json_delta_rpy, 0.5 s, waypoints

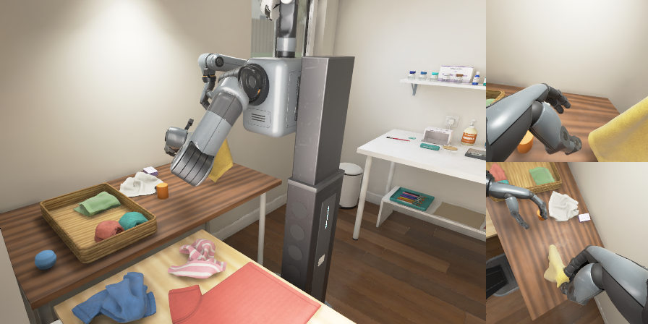R 451 -61 1094, -58 -30 -75, 67 35 -66, 0, tips 16 41 121, 24 56 124, 6 56 123, -13 53 121. L 448 141 951, 14 -75 -65, -98 -18 0, 59, tips 17 -9 124, 27 -85 125, 6 -85 125, -16 -85 121. Base. Camera -560 910 1378, 61 -70 -36, -75 -66 2

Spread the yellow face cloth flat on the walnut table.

{"right": {"position": {"x": 3.8, "y": -7.3, "z": 0.0}, "rotation": {"roll": 0.6, "pitch": -0.5, "yaw": 14.6}, "thumb": {"thumb_x": 1.8, "thumb_y": 7.1, "thumb_z": -2.5}, "index": {"index_x": 0.1, "index_y": -5.3, "index_z": -1.8}, "middle": {"middle_x": 0.0, "middle_y": 0.7, "middle_z": -0.1}, "ring": {"ring_x": -0.3, "ring_y": 0.9, "ring_z": 0.0}}, "left": {"position": {"x": 8.3, "y": -3.3, "z": -2.0}, "rotation": {"roll": -0.2, "pitch": -0.5, "yaw": -5.1}, "thumb": {"thumb_x": 0.0, "thumb_y": 0.3, "thumb_z": 0.0}, "index": {"index_x": 0.2, "index_y": 0.2, "index_z": 0.0}, "middle": {"middle_x": 0.0, "middle_y": 0.2, "middle_z": 0.0}, "ring": {"ring_x": -0.1, "ring_y": 0.2, "ring_z": 0.0}}, "base": {"forward": -0.1, "left": 0.0, "turn_left": -0.1}}
